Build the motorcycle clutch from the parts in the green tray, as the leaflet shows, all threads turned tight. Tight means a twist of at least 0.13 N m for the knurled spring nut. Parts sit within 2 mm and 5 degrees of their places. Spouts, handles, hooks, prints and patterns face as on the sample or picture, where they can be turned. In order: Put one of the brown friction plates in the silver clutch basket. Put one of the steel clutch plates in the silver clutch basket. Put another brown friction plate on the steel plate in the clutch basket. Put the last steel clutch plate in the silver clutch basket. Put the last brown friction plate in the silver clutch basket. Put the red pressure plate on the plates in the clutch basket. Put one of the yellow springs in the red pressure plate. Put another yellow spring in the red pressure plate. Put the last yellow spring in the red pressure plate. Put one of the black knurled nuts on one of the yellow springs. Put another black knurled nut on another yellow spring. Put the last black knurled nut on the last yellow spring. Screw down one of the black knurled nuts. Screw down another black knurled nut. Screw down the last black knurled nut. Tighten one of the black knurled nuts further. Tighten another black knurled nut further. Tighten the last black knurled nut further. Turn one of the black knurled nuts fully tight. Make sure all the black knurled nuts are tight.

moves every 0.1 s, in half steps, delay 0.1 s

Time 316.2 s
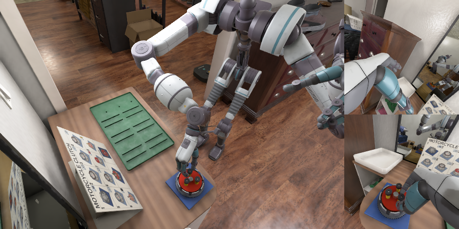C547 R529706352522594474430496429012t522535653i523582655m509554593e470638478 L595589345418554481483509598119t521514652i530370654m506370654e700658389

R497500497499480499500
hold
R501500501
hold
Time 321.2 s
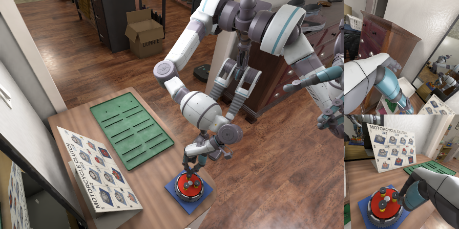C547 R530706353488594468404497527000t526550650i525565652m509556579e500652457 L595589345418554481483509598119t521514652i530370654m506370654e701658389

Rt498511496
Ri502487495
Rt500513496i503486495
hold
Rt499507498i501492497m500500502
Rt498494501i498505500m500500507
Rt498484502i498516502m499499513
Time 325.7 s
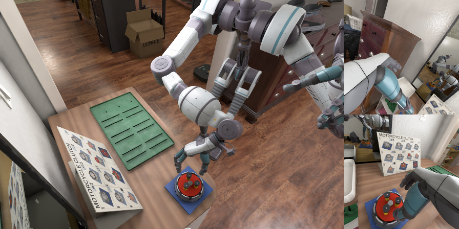C547 R529698349491594467402496517074t521512653i533606655m509607654e496645456 L595589345418554481483509598119t521514652i530370654m506370654e701658389

R499502499500490500500t500509500i500489500m500488500
R499502499500490500500t500508500i500489500m500488500
R499500499499492499500t500508500i500489500m500488500
R497502500500492500500t500509500i500489500m500489500
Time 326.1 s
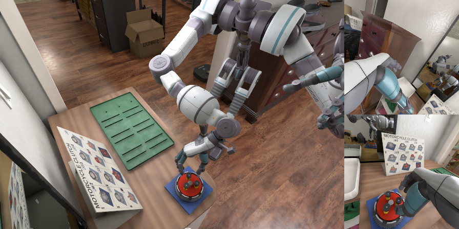C547 R529698349493594466401496510049t521523653i533592655m509593654e494644457 L595589345418554481483509598119t521514652i530370654m506370654e701658389

R499502499500490500500t500509500i500494500m500495500e487490505
R499502499500490500500t500504500i500494500m500495500
R499500499500492500500t500503500m500497500
R499502499500492500500t500499500i500498500m500499500
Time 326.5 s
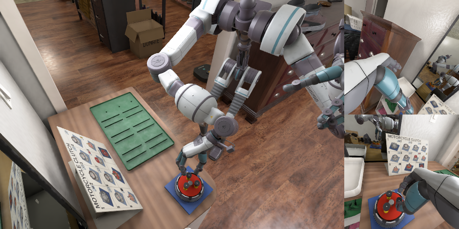C547 R529699349495594466400496503030t521533653i533583655m509583655e492643458 L595589345418554481483509598119t521514652i530370654m506370654e700658389

R499502499500490500500t500505499i500497499m500497499
R497502500500490500500t500502500i500500499m500499500
R500500500499490499500t500503499i500499499
R500500500499492499500t501506499i500497499m500497499
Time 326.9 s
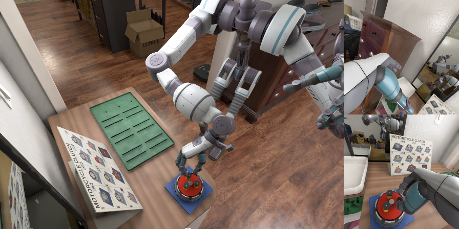C547 R529699348498594466400496496024t521536653i533579654m509580654e489642460 L595589345418554481483509598119t521514652i530370654m506370654e700658389

R499502499500492500500t500499500i500502500m500499500
R499504499500490500500t500503499i500500501m500498499
R499502499500490500500t499497501i500503501m500502501
R497502500500490500500
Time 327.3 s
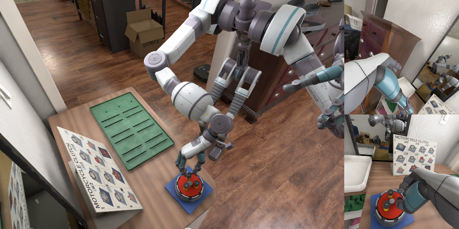C547 R529700348500594465401496489021t522538652i533580654m509579654e487642462 L595589345418554481483509598119t521514652i530370654m506370654e701658389

R500500500500492500500
R500502500500492500500
R499502499500490500500
R497502500500490500500e488492508
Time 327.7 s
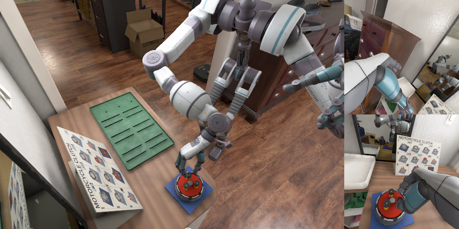C547 R529700348502594466401496483024t521536653i533581655m509580655e486642463 L595589345418554481483509598119t521514652i530370654m506370654e701658389

R497502500499492499500e488490508
R500502500500492500500
R500504500500490500500
R500504500500480500500
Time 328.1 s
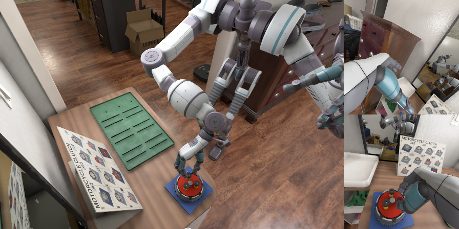C547 R528700348504594466403496477024t521536653i533581655m509580655e483640464 L595589345418554481483509598119t521514652i530370654m506370654e700658390

R497506500500470500500
R496510499500466500500
R497514500499466499500e469492528
R499518499499476499500
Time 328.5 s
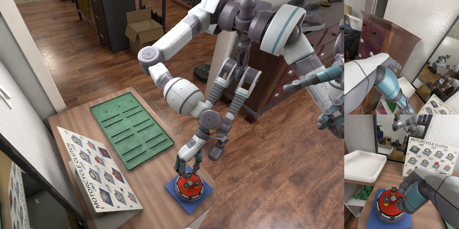C547 R528702348510594468409496459025t521536653i533581655m509580655e479639469 L595589345418554481483509598119t521514652i530370654m506370654e700658390

R499522499
R500516500
R500508500
hold
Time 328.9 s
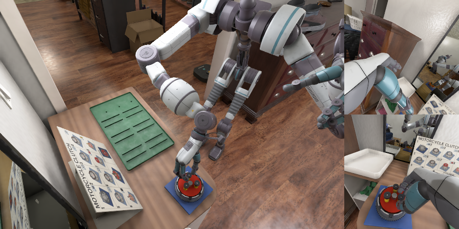C547 R528706348514594469414496449025t521536653i533581655m509580655e476640471 L595589345418554481483509598119t521514652i530370654m506370654e701658389

R500500500
Rt500502500i500499500m500499500
Rt500505500i500496500m500495500
Rt500505500i500495500
Rt500505500i500495500m500495500
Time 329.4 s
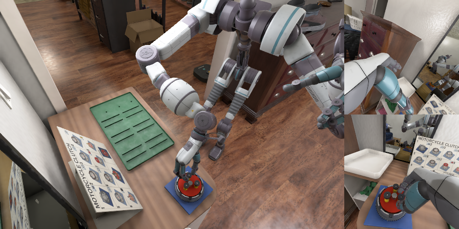C547 R528706348514594468414496449022t521537653i533580655m509579655e476640471 L595589345418554481483509598119t521514652i530370654m506370654e701658389

Rt500499500i500495500
Rt501503499i500499500m500498499
Rt501514496i499495498m500494497
Rt503525492i498491496m499490495
Rt503528490i498488495m499488494
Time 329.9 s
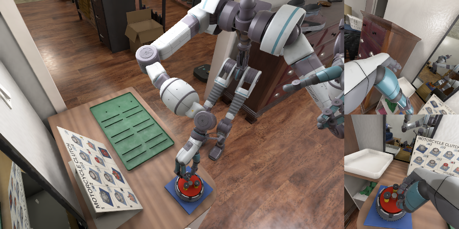C547 R528706348514594468414496449016t521539653i534575655m509575655e476640471 L595589345418554481483509598119t521514652i530370654m506370654e701658389

hold
Rm499488495
Ri498488496
hold
R499498499500502500500
R500500500500514500500
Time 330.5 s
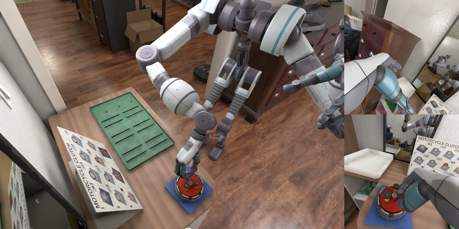C547 R528706348514594469414496449013t521541653i533575654m508574654e476640471 L595589345418554481483509598119t521514652i530370654m506370654e701658389

R500500500500530500500e526510478
R503500500500538500500
R503500500500540500500
R501500499500542500500e542514466
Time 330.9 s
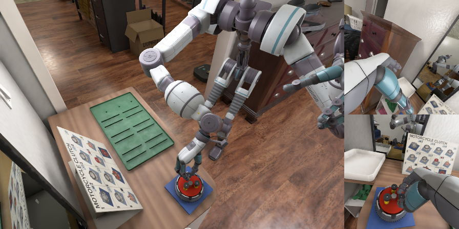C547 R529706348508594466405496468013t519541652i534575654m508574654e481642468 L595589345418554481483509598119t521514652i530370654m506370654e701658389

R500500500501540501500
R500500500501528501500
Rt510525492
hold
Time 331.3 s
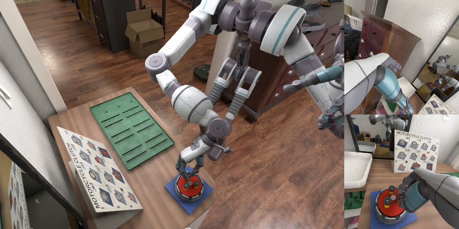C547 R529706348500594466400497491013t516542652i534575654m508575654e489645461 L595589345418554481483509598119t521514652i530370654m506370654e701658389

hold
Rt509521493i498489496m500489495
Rt504509498i499495499m500495499
Rt499500500i500501500m499500500
Rm500501500
Rt500500499i500501500
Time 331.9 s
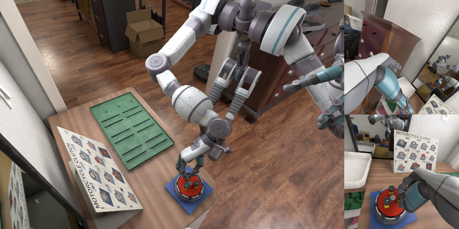C547 R529706348500594466400496491015t516540653i534576655m508576655e489645461 L595589345418554481483509598119t521514652i530370654m506370654e701658389

Rt501500500i500501500m500502500
Rt501499500i500502500m500503500
R500500500t501498500i500503500m500503500
Rt501498500
Rt501498499
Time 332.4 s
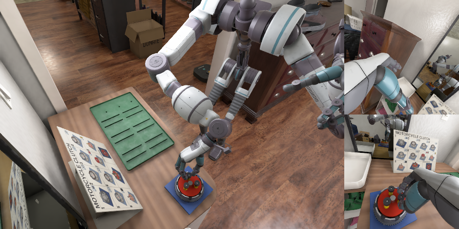C547 R529706348500594466400496491020t516538653i534578655m508579655e489645461 L595589345418554481483509598119t521514652i530370654m506370654e700658389

Rt500499500
Rt502499500m500501500
Rt503499501
Rt504500501i499501500
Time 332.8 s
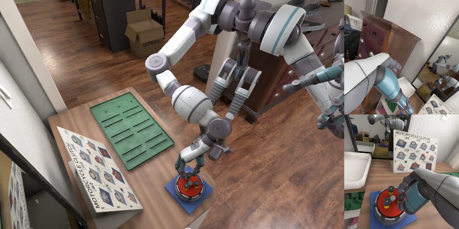C547 R529706348500594466400496491023t517536652i534580655m508580655e489645461 L595589345418554481483509598119t521514652i530370654m506370654e701658389

Rm501500500
Rt502500500
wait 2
R500488500500496500500
R500476500500490503500
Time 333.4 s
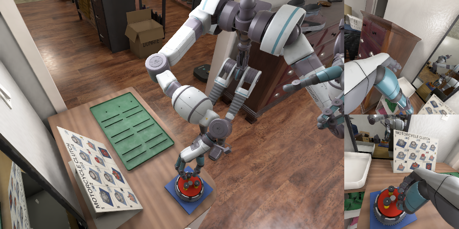C547 R529706348500594466400496491024t521536653i533581655m509580655e489645461 L595589345418554481483509598119t521514652i530370654m506370654e701658389

R499474499502478504500
R500482500505468507500e469470513
R499486499505464507500e467466516
R500486497505462507500e468468517
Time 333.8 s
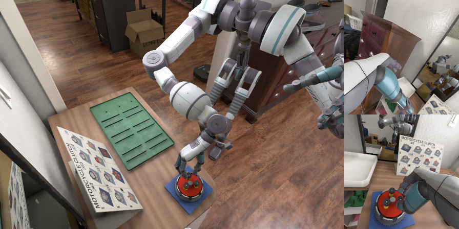C547 R529701348501595467403493477024t521536653i533581655m509580655e485641463 L595589345418554481483509598119t521514652i530370654m506370654e701658389

R504488493506460505500e472472515
R505492491505460507500e476474514
R508494491505462507500e478476512
R508496491503462506500e481478512
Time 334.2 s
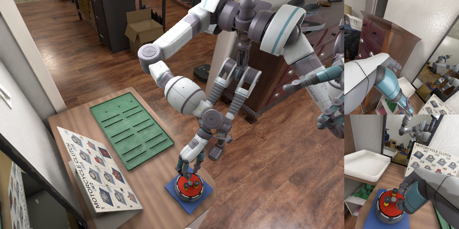C547 R529699347505596472414490450024t521535653i533581655m509580655e479635466 L595589345418554481483509598119t521514652i530370654m506370654e700658390

R507500490506462505500e482480511
R507498487506462505500e485478508
R508500488503462506500e486478506
R508498488503460506500
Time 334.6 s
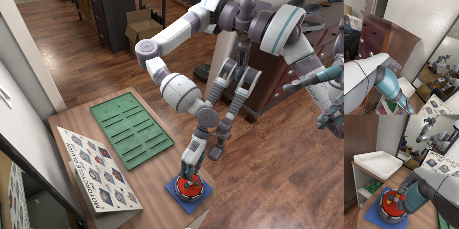C547 R531699345507597478432488428024t521535653i533581655m509580655e476630467 L595589345418554481483509598119t521514652i530370654m506370654e701658389

R508498488505460507500
R508498488505462507500
R508502488504462504500e494476500
R508500488504462504500e496470496
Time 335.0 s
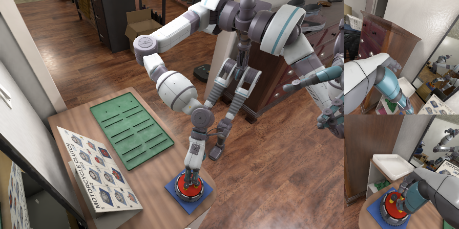C547 R533698342507598483456488411024t521535653i533581655m509580655e474625468 L595589345418554481483509598119t521514652i530370654m506370654e701658389

R508498488503462506500e498470493
R509502490505462507500
R508502488505462507500
R508506488506462505500
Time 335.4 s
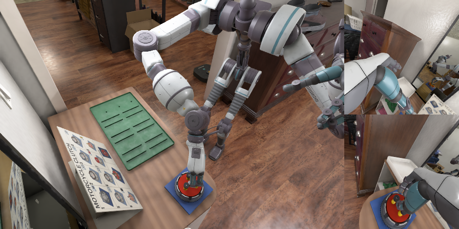C547 R535699340506599488484489402024t521535653i533581655m509580655e474619466 L595589345418554481483509598119t521514652i530370654m506370654e701658389

R505508491506462505500
R505510494503462506500e511472485
R503512497503462506500e511478485
R500514497505464507500
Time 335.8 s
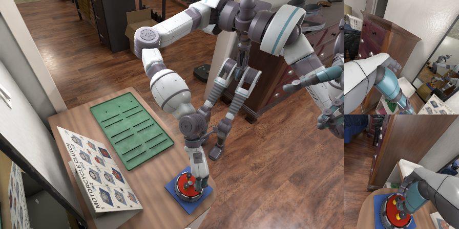C547 R537701339504600494513493401024t521535653i533581655m509580655e476613463 L595589345418554481483509598119t521514652i530370654m506370654e701658389

R501522499504474504500
R501524499501488501500
R500520500
R499510501
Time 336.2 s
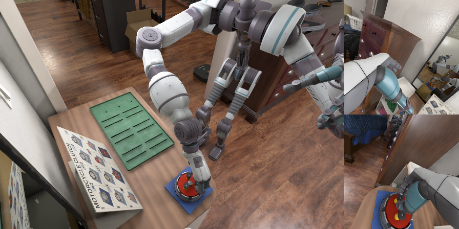C547 R537704338501600496531496405024t521535653i533581655m509580655e478613461 L595589345418554481483509598119t521514652i530370654m506370654e701658389

hold
hold
Ri500499500m500499500
Rt500504500i500495500m500495500
hold
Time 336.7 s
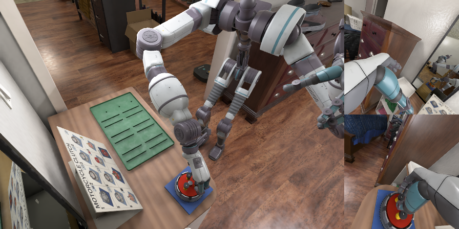C547 R537706338501600496531496405024t521535653i533580655m509580654e478614461 L595589345418554481483509598119t521514652i530370654m506370654e701658389

Ri500495500m500495500
Rt500499500i500495500m500498500
Rt501502499i500498499m500498499
Rt502513497i499494498m499494497
Rt503523493i498491496m499489495
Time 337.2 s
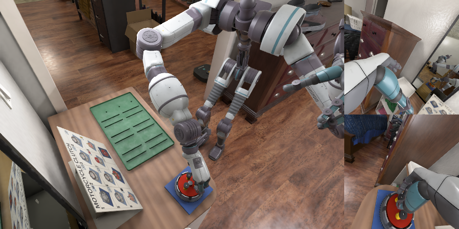C547 R537706338501600496531496405018t521537653i534575655m509576655e478614461 L595589345418554481483509598119t521514652i530370654m506370654e701658389

Rt502519494i499492497m499492496
Ri499491497m500492497
Rt501517495
hold
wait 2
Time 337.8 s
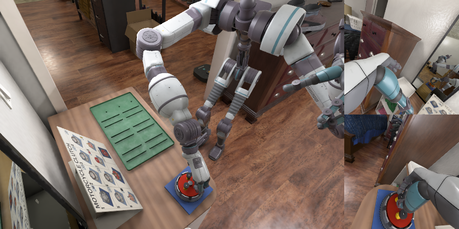C547 R537706338501600496531496405014t521540653i534574654m509574654e478614461 L595589345418554481483509598119t521514652i530370654m506370654e701658389

hold
R503498500t502519494i498491497m499491496
hold
Rt502521493i498490497
Rt503523492i498489496m499490495
Rt503525491i497488496m499489495
hold
R501498499500506500500
R501498499500520500500
R501498499500534500500e505490494
R501498499500540500500
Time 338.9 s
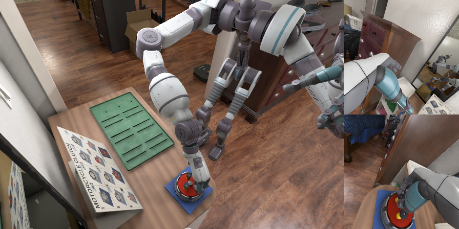C547 R537706338501600496525496403013t520540652i533573654m508574654e478614461 L595589345418554481483509598119t521514652i530370654m506370654e701658389

R501498499500540500500
R501498499500540500500
R499498499499536501500
R499498499500520503500
